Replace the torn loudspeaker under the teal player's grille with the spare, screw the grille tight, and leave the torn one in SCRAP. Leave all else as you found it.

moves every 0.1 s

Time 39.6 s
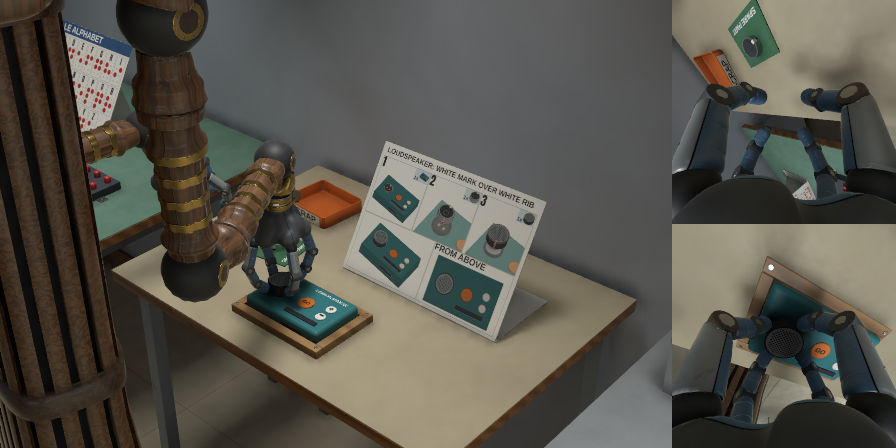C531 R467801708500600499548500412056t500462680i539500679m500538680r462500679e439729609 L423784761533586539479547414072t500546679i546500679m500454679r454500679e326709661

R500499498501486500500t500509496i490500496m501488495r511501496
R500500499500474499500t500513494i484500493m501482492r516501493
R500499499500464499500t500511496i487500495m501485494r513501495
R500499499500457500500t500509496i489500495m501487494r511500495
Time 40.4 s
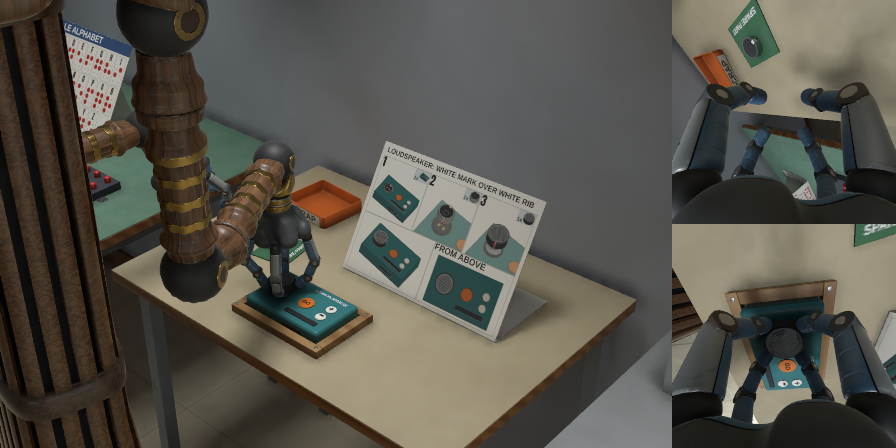C531 R467801708500600500600500500054t500463679i538500678m500537678r464500678e438729608 L423784761533586539479547414072t500546679i546500679m500454679r454500679e326709661

R500499499500453500500t500513495i484500494m501482493r515500494
R499498499500454500500
R499498499500454500500
R500499499500454500500t500512495i485499494m501483493
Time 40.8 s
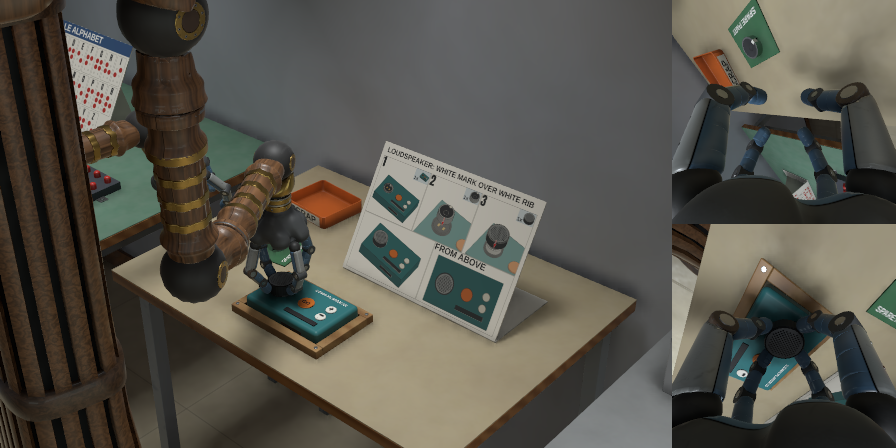C531 R467801708500600500575500566053t500464679i537500678m500537678r464500678e438729608 L423784761533586539479547414072t500546679i546500679m500454679r454500679e326709661

R500498500500454500500
R499498500500454500500t500511495i486499494m501484493r514500494
R499499499500453500500
R499499499500453500500
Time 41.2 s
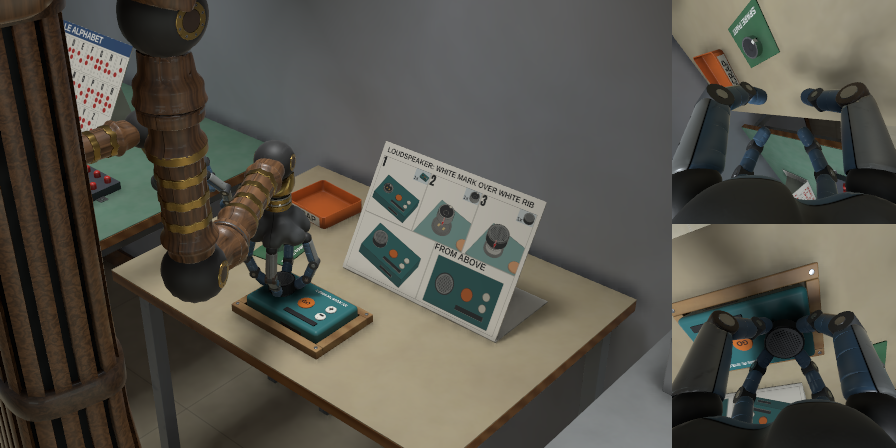C531 R467801708500600500513500599054t500464678i537500678m500537678r464500678e439729608 L423784761533586539479547414072t500546679i546500679m500454679r454500679e326709661

R499498499500454500500
R499498499500454500500
R499499499500454500500t500512495i485500494m501483493r515501494
R500498499500454500500
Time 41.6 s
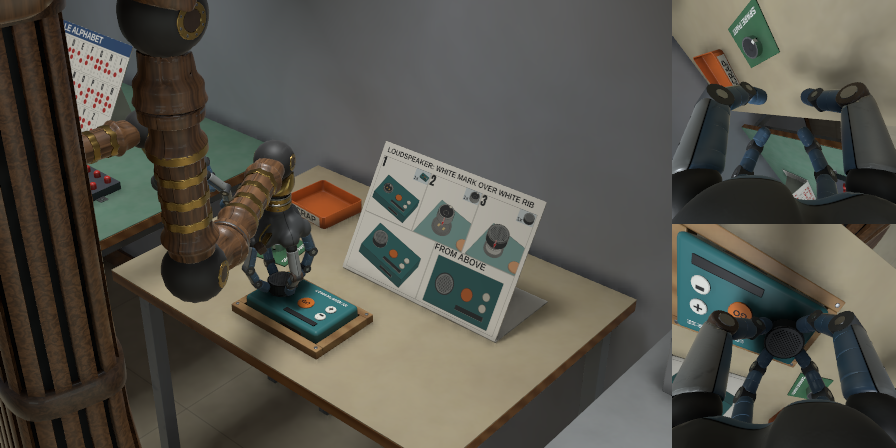C531 R467801708500600500445500583054t500464678i537500678m500537678r464500678e439729608 L423784761533586539479547414072t500546679i546500679m500454679r454500679e326709661

R500498498500454500500
R499498499501454500500
R499498499500454500500
R499498499500453500500
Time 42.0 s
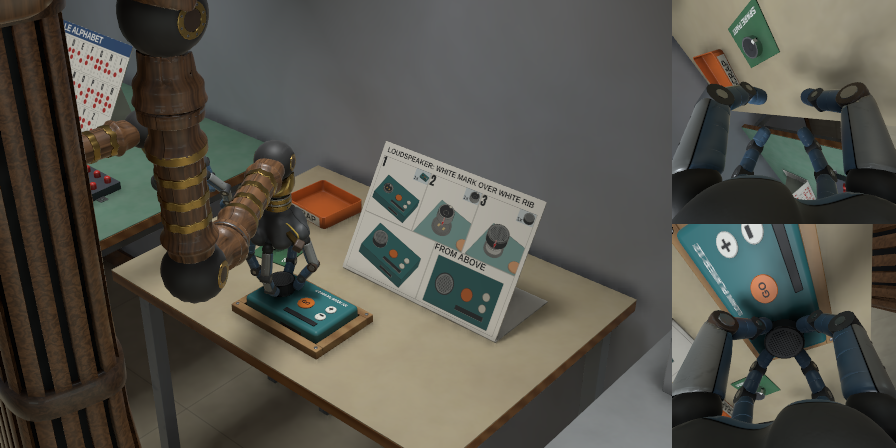C531 R467801708500600500404500527054t500464678i537500678m500537678r464500678e439729608 L423784761533586539479547414072t500546679i546500679m500454679r454500679e326709661

R500499499500453500500
R500500498500454500500
R500499499500454500500
R500499499500454500500r514499494
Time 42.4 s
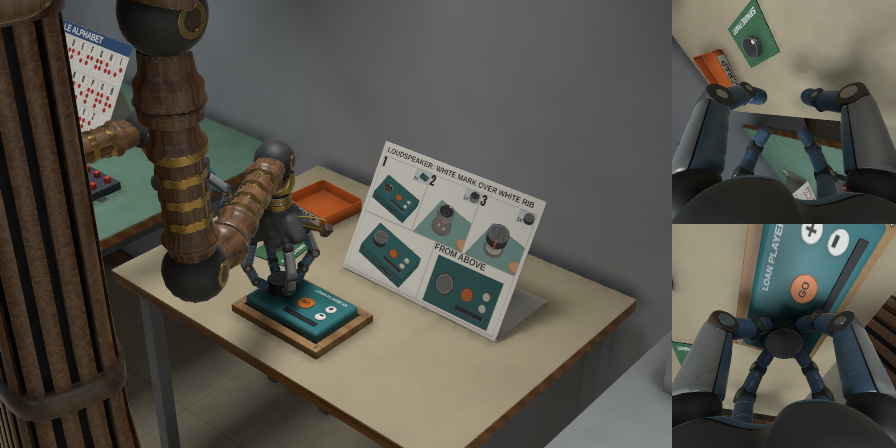C531 R467801708500600500410499457054t500464678i537500678m500537678r464500678e439729608 L423784761533586539479547414072t500546679i546500679m500454679r454500679e326709661

R500498499501461500500
R500497498501472500500
R499497498500482500500
R499498499500491500500
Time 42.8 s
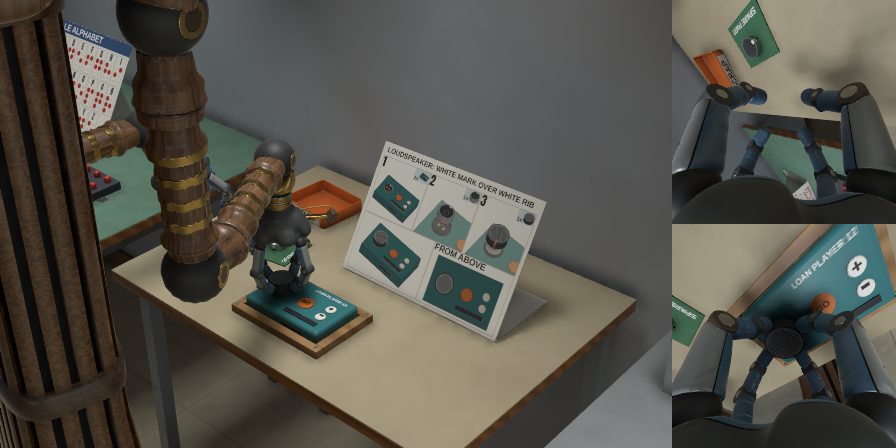C531 R467800708500600500439499421053t500464678i537500678m500537678r464500678e439729608 L423784761533586539479547414072t500546679i546500679m500454679r454500679e326709661

R500498500500496500500
hold
hold
R499498499
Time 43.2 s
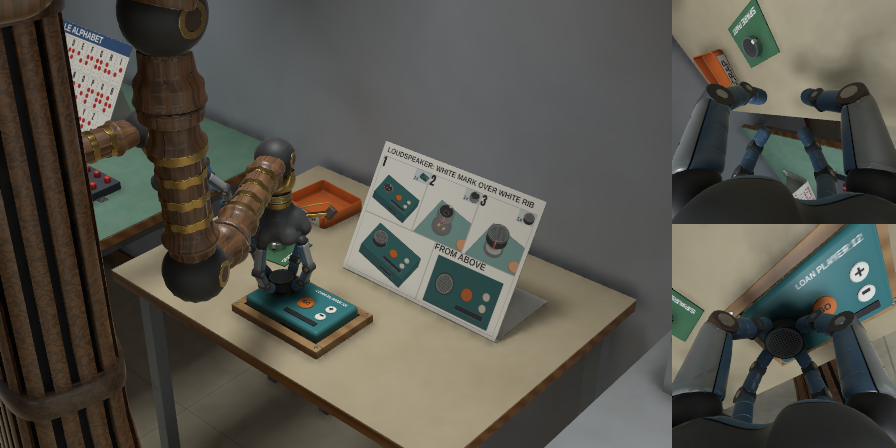C531 R467800708499600500442499419053t500464678i537500678m500537678r464500678e439729608 L423784761533586539479547414072t500546679i546500679m500454679r454500679e326709661

R499492499
R500483498501501499500 L501499497500501500500
R503470495501504499500 L510498487499503503500
R509461489502509498500 L521497474497506507500
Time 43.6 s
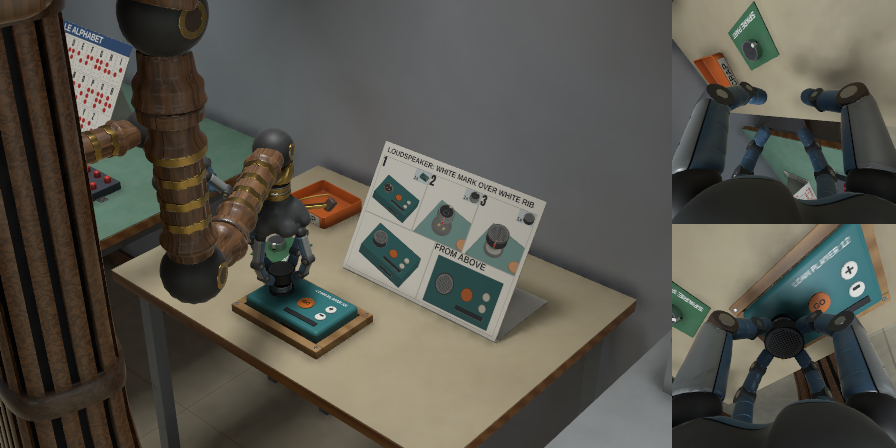C531 R468792707500600501440501420053t500464678i537500678m500537678r464500678e438729607 L425784758532587538476546415072t500546679i546500679m500454679r454500679e326710661

R524469475506521494500 L532497463495510511500
R537483461510534492500 L539497455493513513500
R543491454513540492500 L542496452492514514500
R545493453515541492500 L542496452492514514500
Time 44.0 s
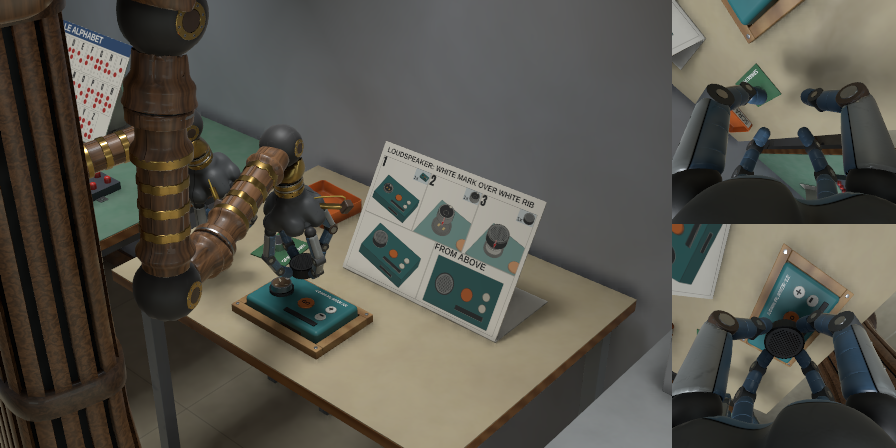C531 R482783693513598512412517455053t500464678i537500678m500537678r464500678e427728593 L440783740522594525454533417072t500546679i546500679m500454679r454500679e335717670

R545494453517541493500e455489465 L542496452491514513500
R545494453519540494500e453487472 L542497452490514512500
R545494453522540496500 L542498453489515511500
R543495455523538497500 L540501456489515510500
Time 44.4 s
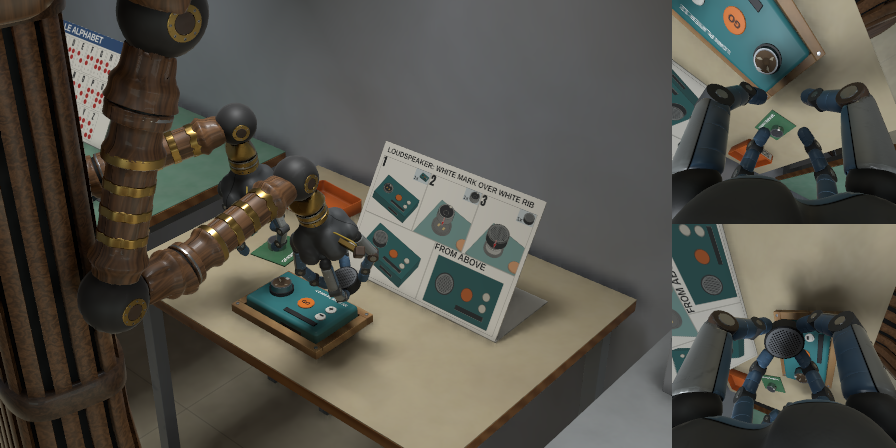C531 R503780674531591526406526520053t500464678i537500678m500537678r464500678e408723581 L458782718508599510433512427072t500546679i546500679m500454679r454500679e353726683

R537495461520531498500 L530509467491511508500
R528496470516523498500 L518516480494506505500
R515498483510513498500 L507514490496503502500
R504499494504505499500 L501508497
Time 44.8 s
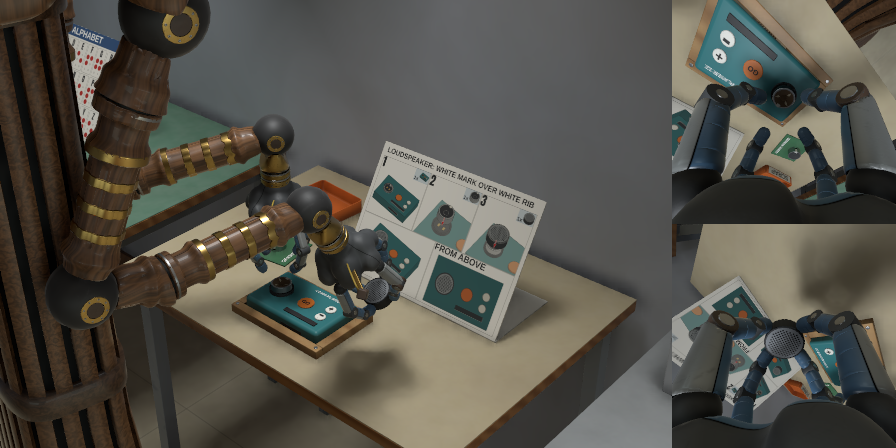C531 R516778661543584534420518557053t500464678i537500678m500537678r464500678e399720579 L467787708499600501425500434072t500546679i546500679m500454679r454500679e365728691

R499499498
hold
hold
hold
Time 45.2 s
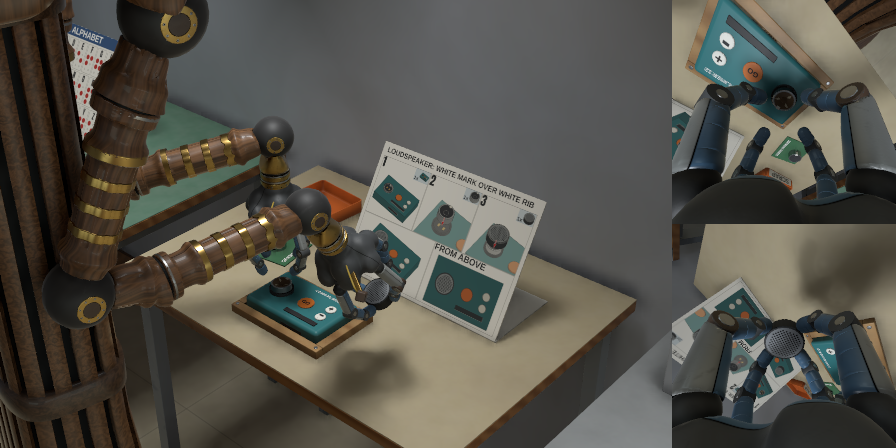C531 R516778661544583534420518558053t500464678i537500678m500537678r464500678e398719579 L467788708500600500425500434072t500546679i546500679m500454679r454500679e365728691

hold
hold
R498500501 L498500500
hold
hold
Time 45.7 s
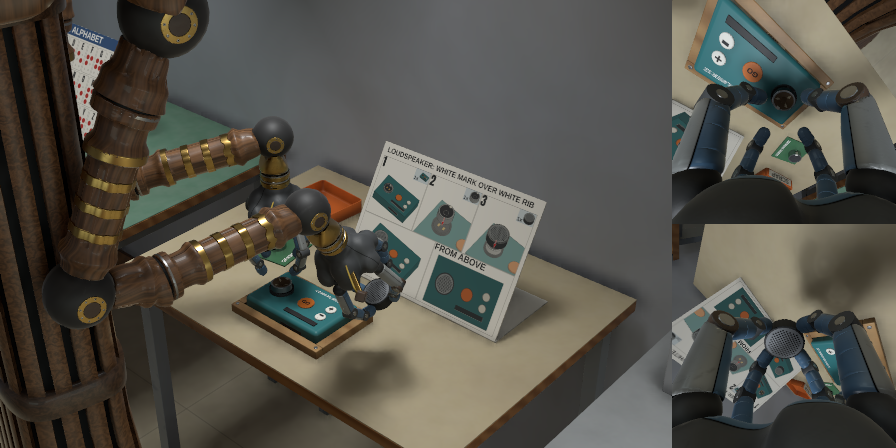C531 R516778661544583534420518558053t500464678i537500678m500537678r464500678e398719579 L467788708500600500425500434072t500546679i546500679m500454679r454500679e365728691

L499499500
hold
L499501499t500497500i497500500m500503500r503500500
L499509499t500494500i495500500m500505500r505500500
L499517499i495500500m500505500r505500500
L499522500t500494500i495500500m500505500r505500500
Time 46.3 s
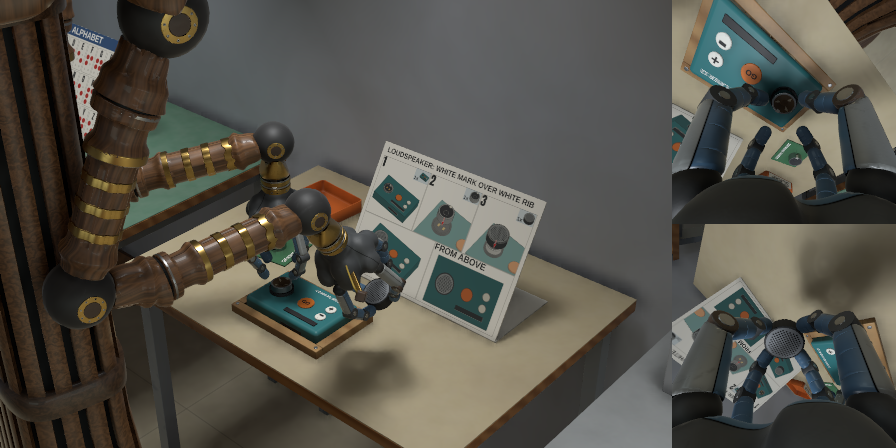C531 R516778661544583534420518558053t500464678i537500678m500537678r464500678e398719579 L467793708500600500425500434063t500541679i542500679m500458679r458500679e365728691

R499499500 L499522500t500494500i495500500m500505500r505500500
L499518499t500494500i495500500m500505500r505500500
L499513499t500494500i494500500m500506500r505500500
L499507500t500494500i494500500m500506500r505500500
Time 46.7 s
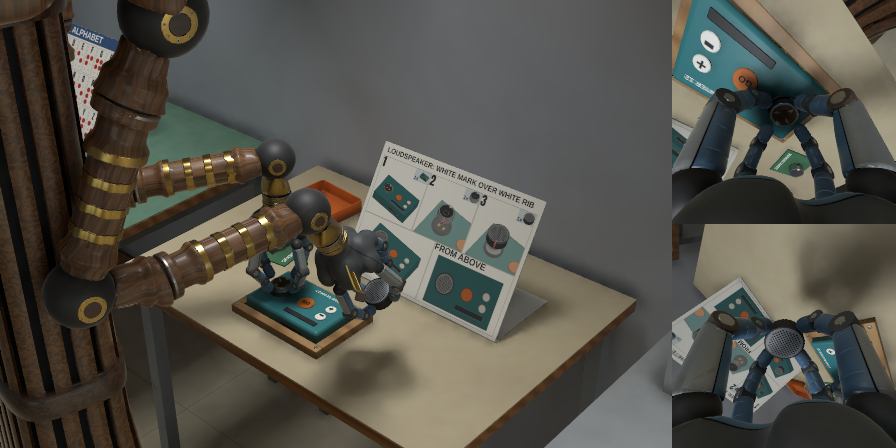C531 R516778661544583534420518558053t500464678i537500678m500537678r464500678e398720579 L467801708500600500425500434049t500533679i536500679m500464679r464500679e365728691

L498503500t500494500i494500500m500506500r505500500
Lt500494500i494500500m500506500r506500500
Lt500500499i494500500m500506500r506500500
Lt500501499i499500499m500501499r506500499
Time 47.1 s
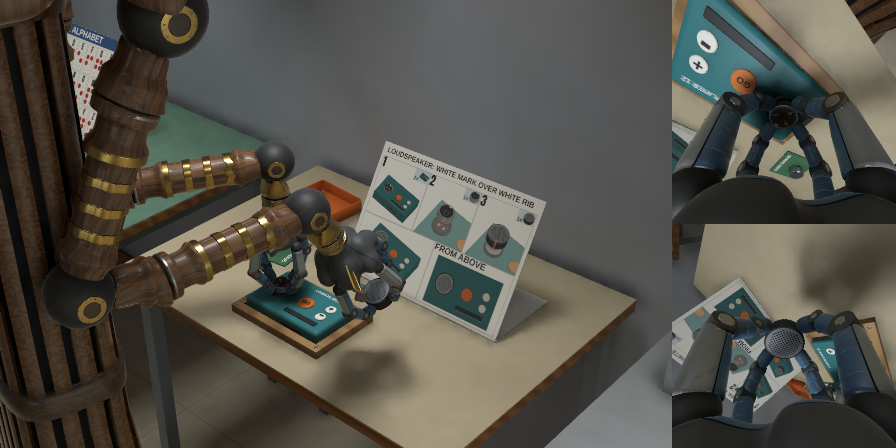C531 R516778661544583534420518558053t500464678i537500678m500537678r464500678e398720579 L467802708500600500425500434040t500529680i530500680m500469680r470500680e364728691

Lt500494498i494500497m500507497r505500498
Lt500487495i486500493m500514493r513500493
Lt500482492i478500489m500522489r520500489
Lt500482491i477500488m500524488r522500488
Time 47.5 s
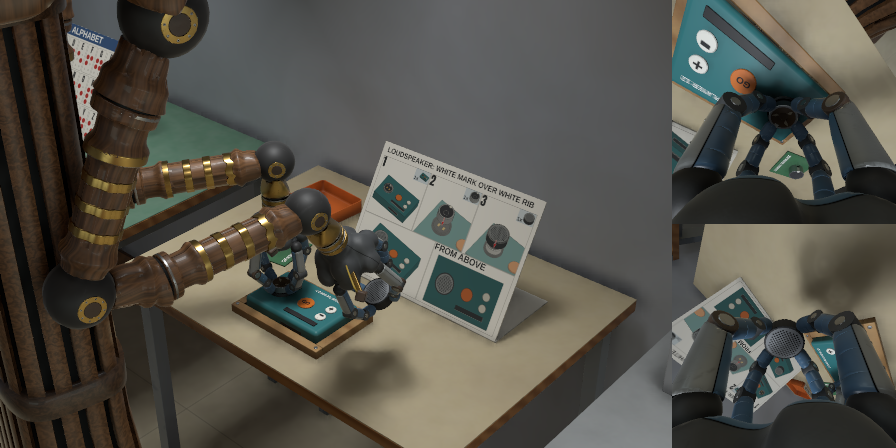C531 R516778661544583534420518558053t500464678i537500678m500537678r464500678e398720579 L467802708500600500425500434038t500527679i529500679m500470679r471500679e364728691

Rm502483493r514498495 Lt500483492r521500489
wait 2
L500493500
L500485501500500499500
L500475505501501497500
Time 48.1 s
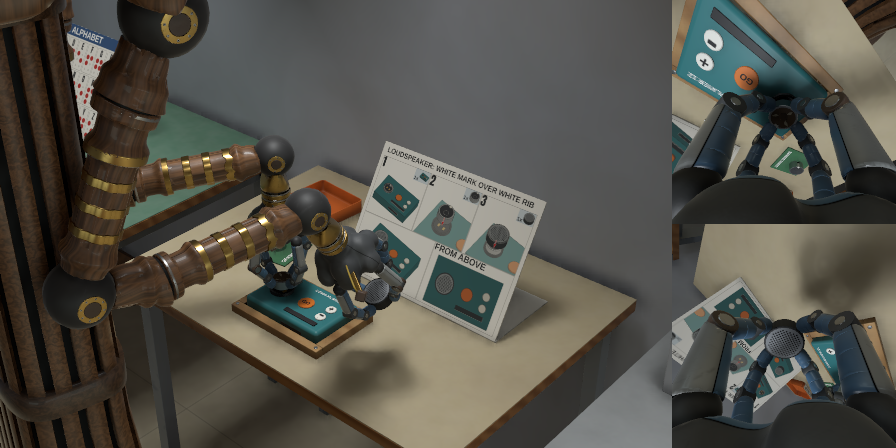C531 R516778661544583534420518558053t500464678i537500678m500537678r464499678e398720579 L467797708501600500424501435037t500527679i529500679m500470679r472500678e364728691

L500469512503503494500
L503473527506506487500
L505481542509509480500
L505488548512510477500
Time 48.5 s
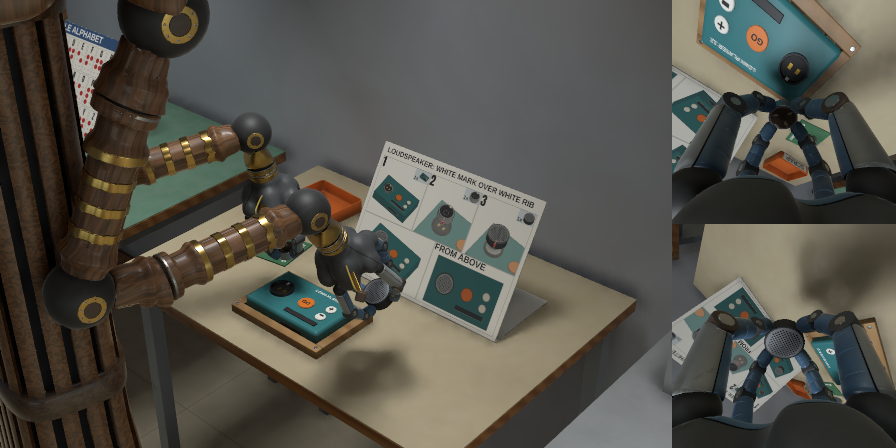C531 R516778661544583534420518558053t500464678i537500678m500537678r464499678e398719579 L470787722524597508421524444037t500527679i529500679m500470679r472500678e356727686

L505491551514510478500
Rr513499495 L507493555515510481500
L508494558516510485500
L509497559515510491500
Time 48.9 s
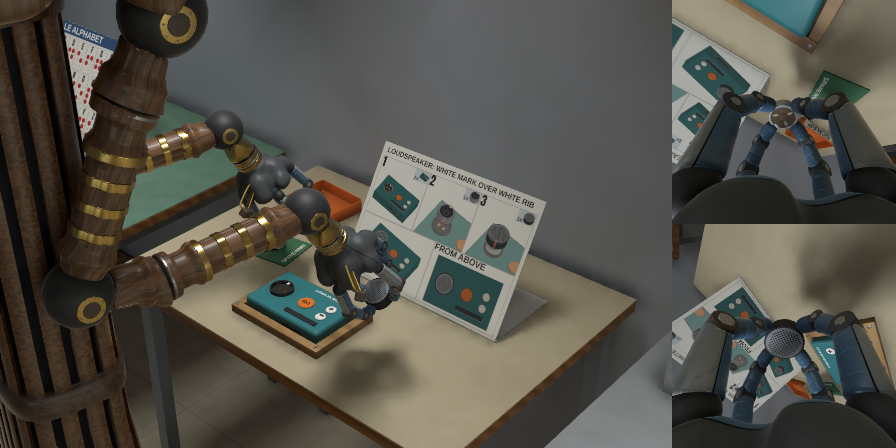C531 R516778661544583534420518558053t500464678i537500678m500537678r464499678e398720579 L475784747549585522423553465037t500527679i529500679m500470679r472500678e348724684

L510499560515509498500
L511500560513509503500
L511501559511509507500
L511503556506508512500
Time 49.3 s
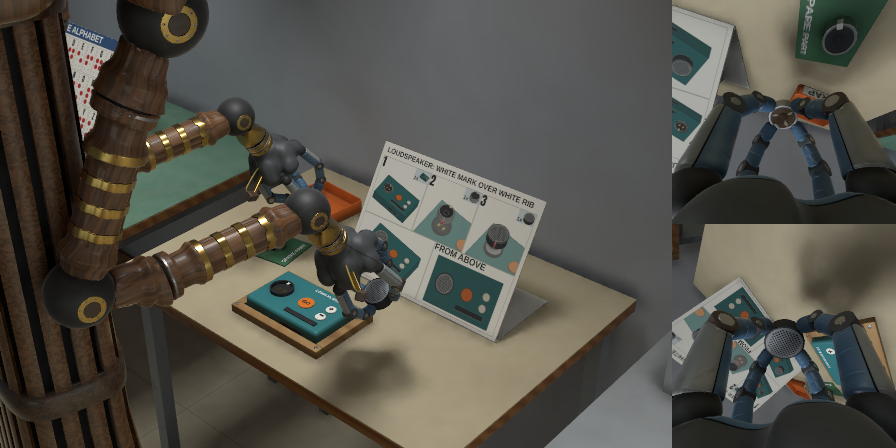C531 R516778661544583534420518558053t500464678i537500678m500537678r464499678e398720579 L480785773547583529416552486037t500527679i529500679m500470679r472500678e358728693

L511505553500508516500
L510506548496508517500
L508506541493507518500
L508506536491507518500
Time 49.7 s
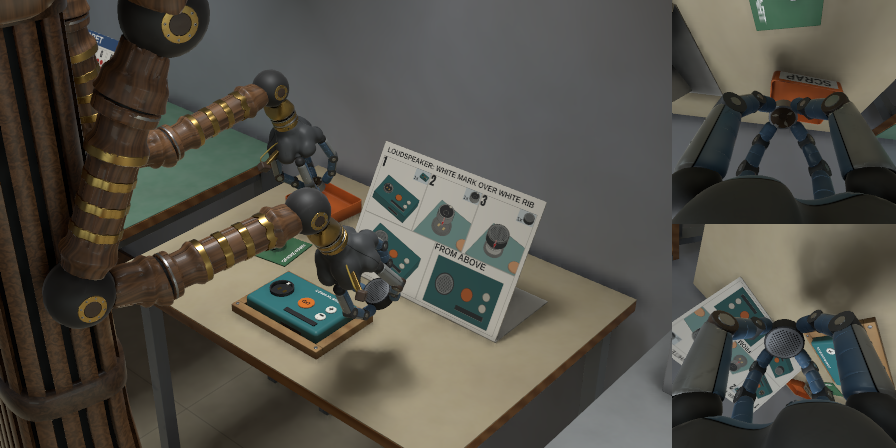C531 R516778661544583534420518558053t500464678i537500678m500537678r464499678e398720579 L484789793527595518404528495037t500527679i529500679m500470679r472500678e383729710

L508507534491507517500
L507508534491506517500
L506510531492506515500
L505514524493505511500
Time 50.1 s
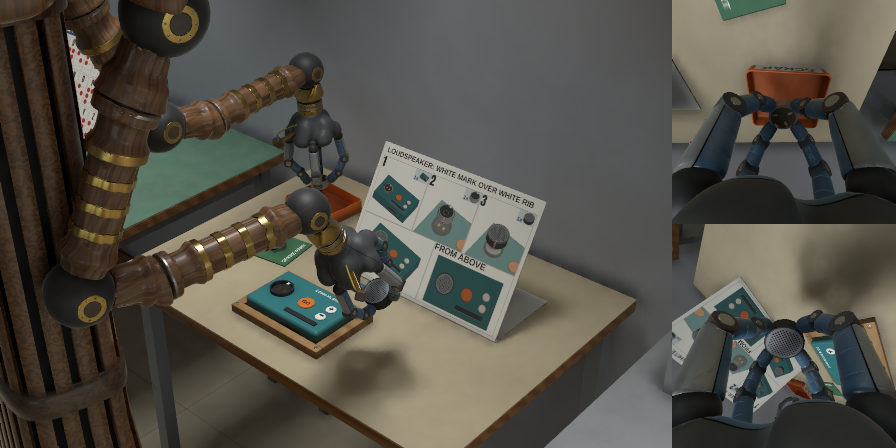C531 R516778661544583534420518558053t500464678i537500678m500537678r464499678e398719579 L487794807505600503400505503037t500527679i529500679m500470679r472500678e407721730

L503516515496503507500
L500511506499501503500
L499505500
L499501498
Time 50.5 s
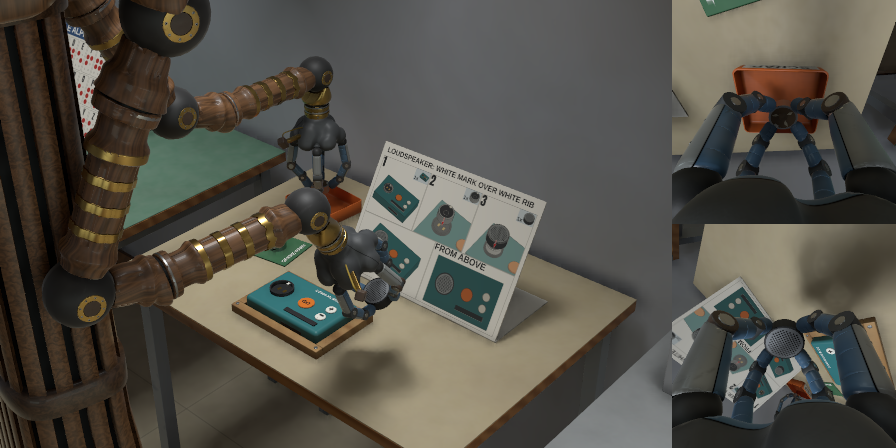C531 R515778661544583534420518558053t500464678i537500678m500537678r464499678e398719579 L487799810500600500400500504037t500527679i529500679m500470679r472500678e414717736

hold
hold
hold
hold
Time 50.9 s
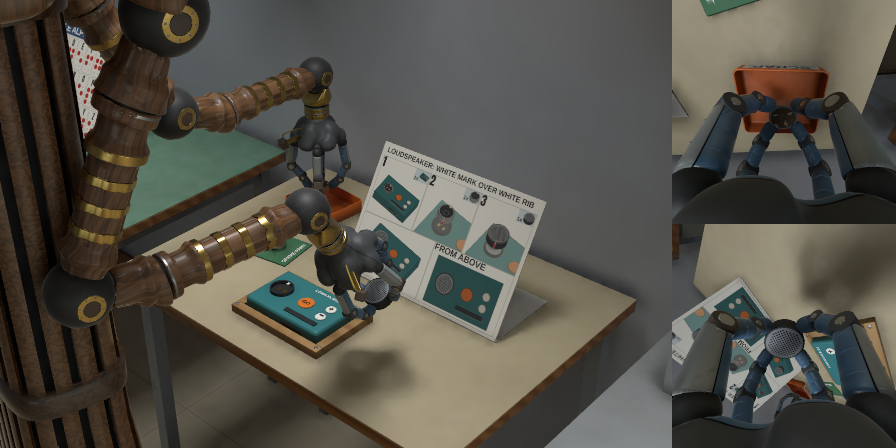C531 R516778661544583534420518558053t500464678i537500678m500537678r464499678e398719579 L487799810500600500400500504037t500527679i529500679m500470679r472500678e414717736

L500508499500501500500
L501518498500502500500
L502523498500502500500
L503523498500502500500
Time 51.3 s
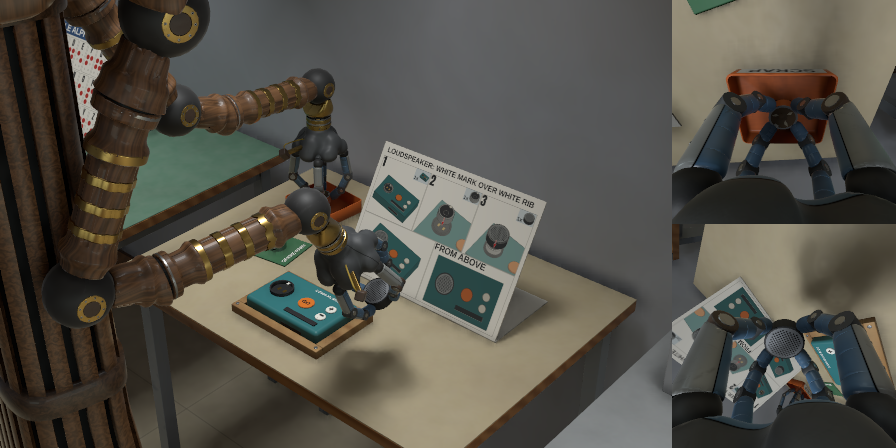C531 R516778661544583534420518558053t500464678i537500678m500537678r464499678e398719579 L488807809500600500400500507037t500527679i529500679m500470679r472500678e415716737

L502517498
L501509498501501500500
L500502499
hold
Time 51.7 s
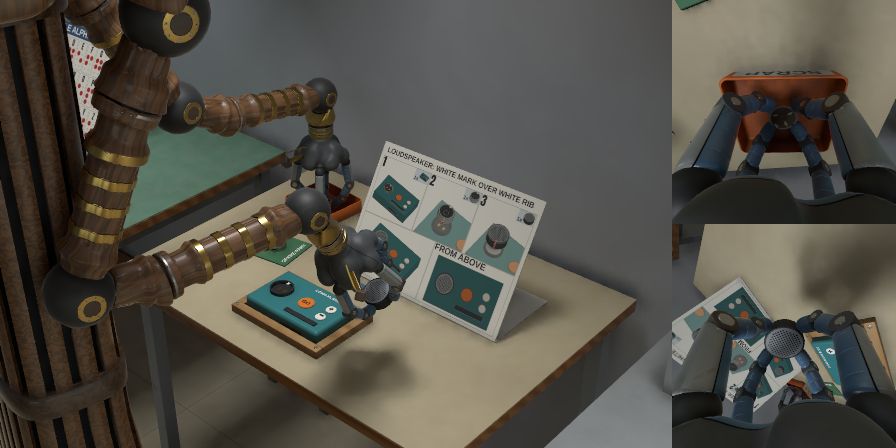C531 R516778661544583534420518558053t500464678i537500678m500537678r464499678e398719579 L489811809500600500400499508037t500527679i529500679m500470679r472500678e416715738

L499499499i478502489m501524488
hold
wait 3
L500498499
hold
